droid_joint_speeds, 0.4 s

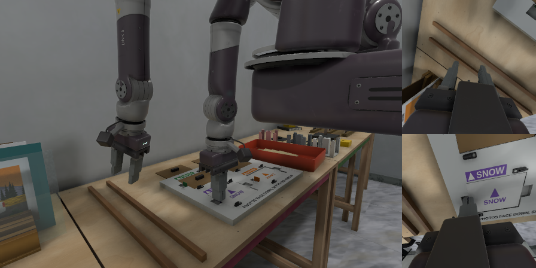R joints -53 58 19 98 -21 4 75, 281 97 34, 3 0 -100, 0 -100 0, 1. L joints 11 41 32 101 0 -12 -80, 456 264 94, 31 6 -95, -88 -35 -31, 48. Torso joints 764. Base. Camera -60 475 300, 71 -67 -20, -69 -72 -3

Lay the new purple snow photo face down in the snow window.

[0.02, 0.22, -0.38, 0.19, 0.56, -0.01, -0.59, 0.99, 0.03, 0.62, -0.47, -0.79, -0.03, 1.30, -0.01, 0.49, 0.000, 0.000, 0.000, 0.000]
